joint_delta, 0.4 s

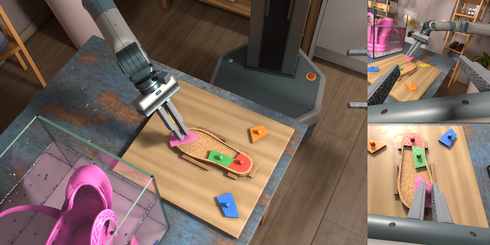R joints 84 43 -95 90 -80 46 -25, 723 -144 103, 26 55 -79, 91 -42 1, 13. L joints 15 58 -6 108 -42 62 -44, 531 269 260, 20 -98 -7, -90 -21 38, 128. Torso joints 643. Camera 1275 126 1124, -49 -23 -84, -32 95 -7

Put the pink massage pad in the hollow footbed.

R446454571378656663120487 L499500500500500500500500
